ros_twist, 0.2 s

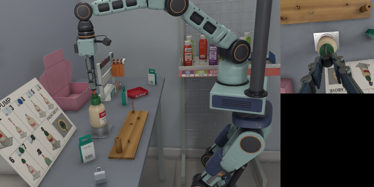R 523 401 229, 1 1 -100, -44 90 0, 23. Base. Camera -109 1242 574, 42 -83 -37, -90 -42 -7

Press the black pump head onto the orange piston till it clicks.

twist: {linear: {x: -0.008, y: 0.012, z: -0.001}, angular: {x: -0.02, y: -0.04, z: -0.45}}
gripper: {position: 0.013}
cmd_vel: {linear: {x: 0.000, y: 0.000}, angular: {z: 0.00}}
